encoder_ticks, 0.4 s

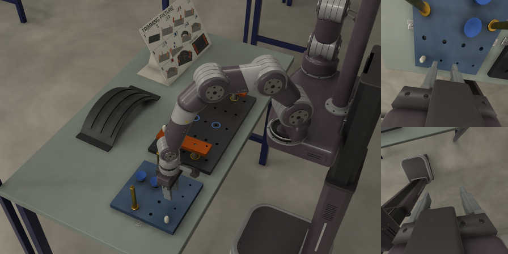R joints 87 -6 26 126 0 33 -87, 76 -441 302, 0 -1 -100, 0 -100 1, 74. L joints 38 37 41 81 2 22 -40, 366 422 99, 0 -2 -100, 0 -100 2, 35. Torso joints 833. Base. Camera -126 1232 1320, 33 -64 -69, -89 -46 0
3034,1981,2347,3479,2050,2428,1062,74,2478,2466,2519,2968,2072,2295,1598,35,833,0,0,2048

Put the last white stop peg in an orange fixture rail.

3033,1981,2347,3479,2049,2427,1064,74,2572,2555,2485,2881,2044,2319,1529,35,833,0,0,2048
